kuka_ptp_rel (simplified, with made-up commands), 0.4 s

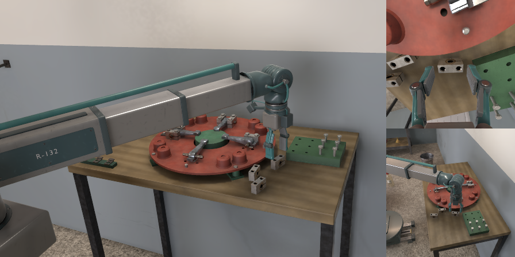R joints 36 91 183 178 0 -91 73, 712 -483 874, 0 0 -100, 94 -33 0, 57. Torso joints 597. Camera -374 -805 1468, 80 44 -41, 44 -89 -9

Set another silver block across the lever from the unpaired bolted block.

PTP_REL {A1 0.03, A2 -0.98, A3 0.0, A4 0.0, A5 0.01, A6 0.98, A7 -0.03}
